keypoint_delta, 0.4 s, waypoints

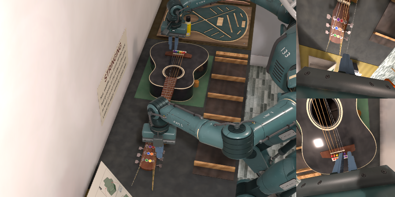R 89 1259 1684, -2 100 0, -97 -2 24, 13. L 14 1232 1024, 0 100 -9, 99 -1 -14, 0. Base. Camera 2086, -1 69 73, 100 2 0

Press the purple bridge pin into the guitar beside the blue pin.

R493509502 L500500499 B500500500
